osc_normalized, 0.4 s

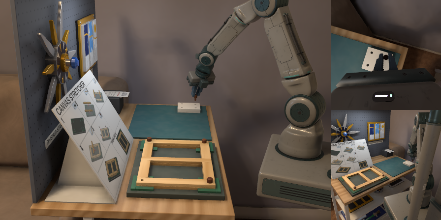R 526 -262 879, 32 -38 -87, -76 -65 0, 14. Camera 61 1344 1386, 33 -88 -33, -93 -36 2

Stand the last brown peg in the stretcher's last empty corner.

[-0.033, 0.367, 0.246, 0.063, 0.015, 0.188, 1.00]
